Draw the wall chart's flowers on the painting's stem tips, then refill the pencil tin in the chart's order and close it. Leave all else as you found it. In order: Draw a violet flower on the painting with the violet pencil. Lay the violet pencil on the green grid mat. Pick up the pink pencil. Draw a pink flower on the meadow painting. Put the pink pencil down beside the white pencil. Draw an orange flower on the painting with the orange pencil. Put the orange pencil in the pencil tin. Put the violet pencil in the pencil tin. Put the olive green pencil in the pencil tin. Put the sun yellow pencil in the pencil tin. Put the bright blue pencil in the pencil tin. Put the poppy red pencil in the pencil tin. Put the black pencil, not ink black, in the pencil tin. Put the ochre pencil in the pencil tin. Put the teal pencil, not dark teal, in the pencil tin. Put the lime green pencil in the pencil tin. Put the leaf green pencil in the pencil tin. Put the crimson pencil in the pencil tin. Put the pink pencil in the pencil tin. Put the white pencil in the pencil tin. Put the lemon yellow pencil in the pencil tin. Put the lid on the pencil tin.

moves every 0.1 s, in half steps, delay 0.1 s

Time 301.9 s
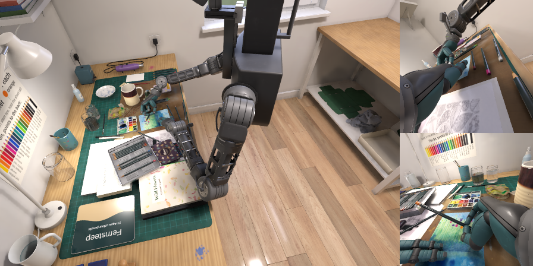C548 R413723486512571430402500482000t518536606i519553607m506545562r490544556e518681551 L446733465485596522555526421021t555396575i524366607m504353609r485364607e505697353

R510502488
R514502498
R511502508
R504502510
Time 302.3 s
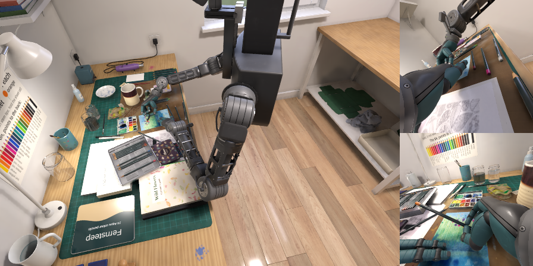C548 R415723486512571431402500483000t518536606i519553607m506545562r490544556e519681552 L446732465485596522555526421021t555396575i524366608m504353609r485365607e505697353

R495502507
R491502497
R495502491
R504502485
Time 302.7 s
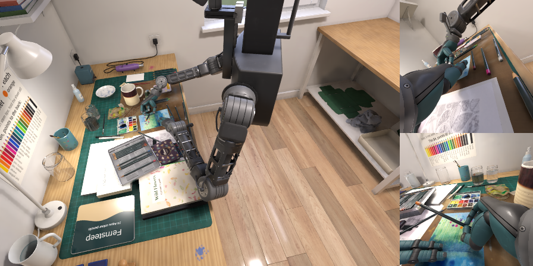C548 R413723486512571431402500482000t518536606i519553607m506545562r490544556e518681551 L446733465485596522555527421021t555396575i524366607m504353609r485364607e505697353

R510502488
R516502498
R513502506
R503502508
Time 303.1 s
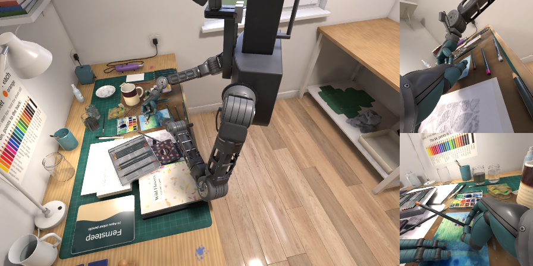C548 R415723486512571431402500483000t518536606i519553607m506545562r490544556e519681552 L446733465485596522555526421021t555396575i524366607m504353609r485364607e505697353

R494502503
R493500497
R497502494
R503502493 L509524491
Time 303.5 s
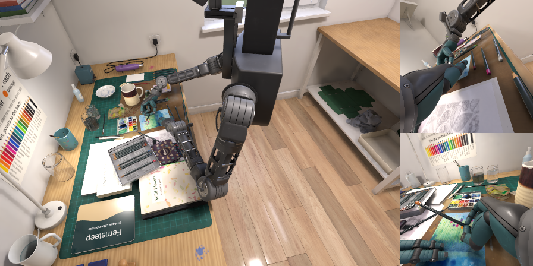C548 R414723486512571430402500482000t518536606i519553607m506545562r490544556e518681551 L446733465485596522555526421021t555396575i524366607m504353609r485364607e505697353

R507502495e501494506
hold
R506502501
R504502499
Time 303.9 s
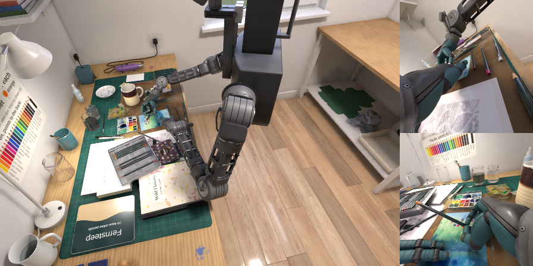C548 R414723486512571431402500482000t518536606i519553607m506545562r490544556e518680552 L446733465485596522555526421021t555396575i524366607m504353609r485364607e505697353

R500502500
hold
R501502496
hold
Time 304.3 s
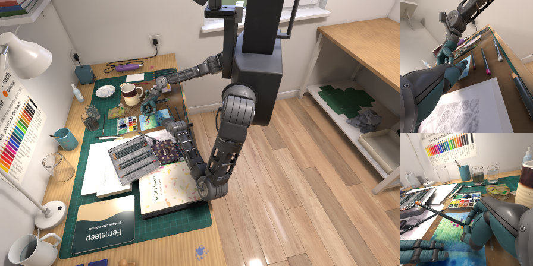C548 R414723486512571431402500482000t518536606i519553607m506545562r490544556e518680552 L446733465485596522555526421021t555396575i524366607m504353609r485364607e505697353

R506502497
R506498499
R506496499
R504492497
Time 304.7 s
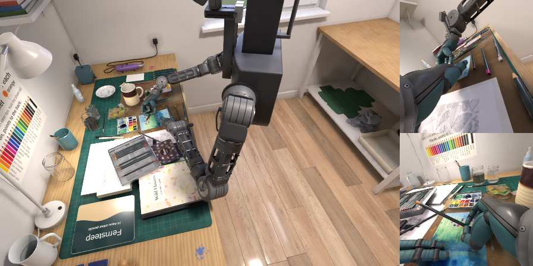C548 R414722486512571431402500482000t518536606i519553607m506545562r490544556e518680552 L446733465485596522555526421021t555396575i524366607m504353609r485364607e505697353

R504490497
R502492498
hold
hold
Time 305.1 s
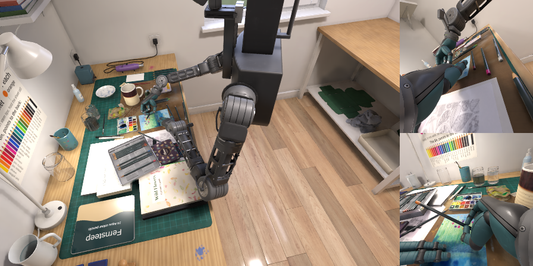C548 R414721486512571430402500482000t518536606i519553607m506545562r490544556e518680552 L446733465485596522555526421021t555396575i524366607m504353609r485364607e505697353

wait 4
R504500497
hold
R504502497
hold
R501502496
R494504487
R484506476
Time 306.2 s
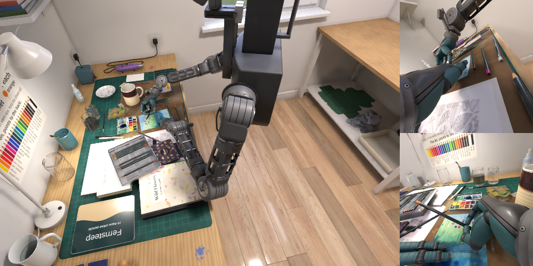C548 R414721485512571430402500482000t518536606i519553607m506545562r490544556e518680552 L446733465485596522555527421021t555396575i524366607m504353609r485364607e505697353

R482508473
R484508478500498500500
R494508487
R499508494
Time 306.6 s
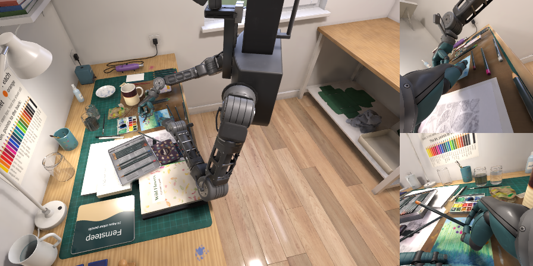C548 R410722481513571430402500481000t518536606i519553607m506545562r490544556e514681548 L446732465485597521555526421021t555396575i524366607m504353609r485364607e505697353

R502508498
L507522491
R504504499
R504504499 L507524491
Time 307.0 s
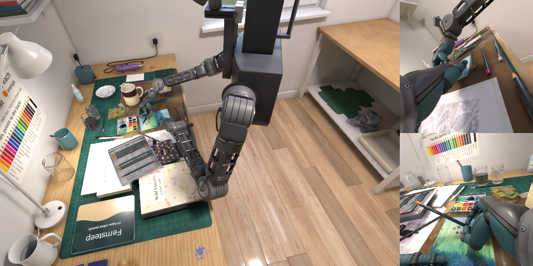C548 R410723481513571431402500481000t518536606i519553607m506545562r490544556e514681547 L446732465485596522555526421021t555396575i524366607m504353609r485364607e505697353

hold
hold
hold
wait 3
Li500511509
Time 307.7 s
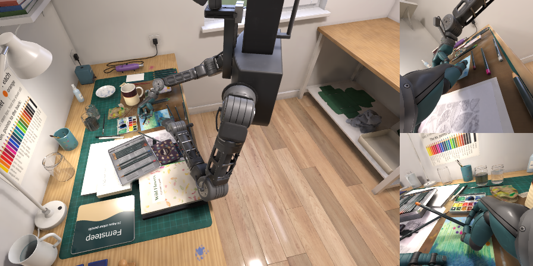C548 R410723481513571431402500482000t518536606i519553607m506545562r490544556e514681547 L446733465485596522555527421021t555396575i524366607m504353609r485364607e505697353

hold
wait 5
R502502498
L507524493
hold
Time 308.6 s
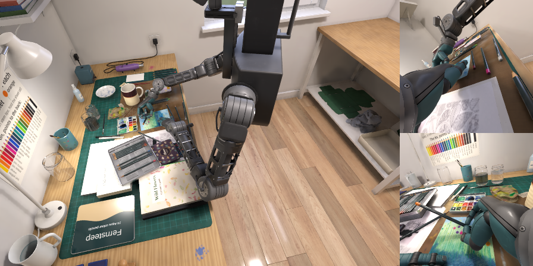C548 R410723481513571431402500482000t518536606i519553607m506545562r490544556e513681547 L446733465484596522555527421022t555396575i524365607m504353608r485364606e505697353

R506502497
R506502499
R506502501
R503502504
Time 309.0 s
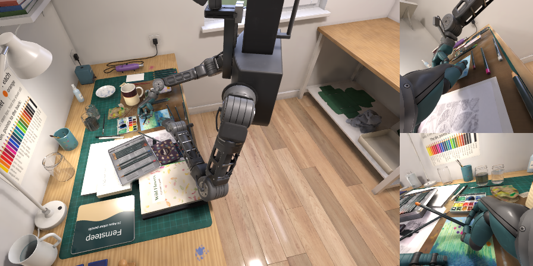C548 R410723481513571431402500482000t518536606i519553607m506545562r490544556e514681547 L446733465484596522555527421022t555396575i524365607m504353608r485364606e505697353

R500502502
R500502498
R499502494
R503502493
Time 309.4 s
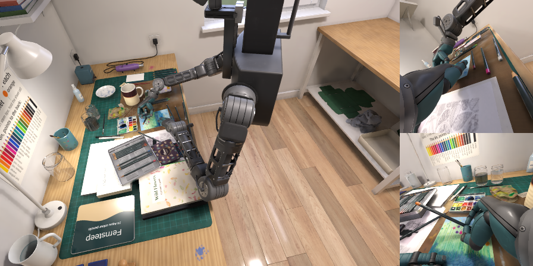C548 R410723481513571431402500482000t518536606i519553607m506545562r490544556e513681547 L446733465484596522555527421022t555396575i524365607m504353608r485364606e505697353

R505502495
R508502499
R507502503
R503502506
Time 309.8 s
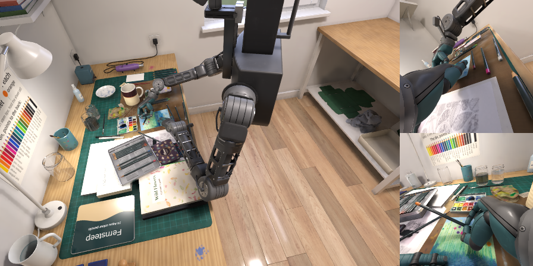C548 R410723481513571431402500481000t518536606i519553607m506545562r490544556e514681547 L446733465484596522555527421022t555396575i524365607m504353608r485364606e505697353

R501502504
R498502498
R497502494
R503502491
